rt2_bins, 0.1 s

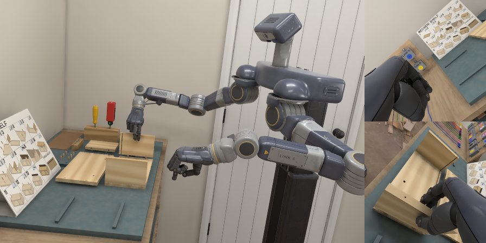R 526 -399 148, 0 0 -100, 19 98 0, 14, tips 15 31 125, 23 59 126, 6 59 125, -10 43 56, -22 42 51. L 443 310 256, 39 -14 -91, -86 31 -42, 0, tips 21 -44 80, 18 -48 125, 6 -44 74, -10 -40 66, -22 -39 60. Base. Camera 615 1264 678, -17 -95 -25, -98 15 10

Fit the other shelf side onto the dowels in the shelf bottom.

0 128 128 132 128 128 128 200 128 127 128 128 128 128 128 129 128 128 128 128 128 128 128 128 128 128 128 128 128 255 128 128 128 128 128 128 128 128 128 128 128 128 128 128 128 128 128 128
